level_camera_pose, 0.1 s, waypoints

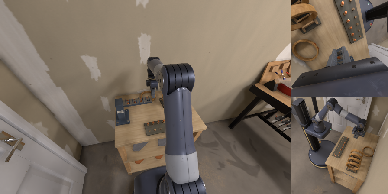R 52 514 571, 2 98 -19, 7 -19 -98, 18. Base. Head -10 43. Camera 711, 0 68 73, 100 0 0
R513629393502598481507481402018 B500500500 E500500

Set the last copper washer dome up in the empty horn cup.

R525631389498599485486485402018 E498500
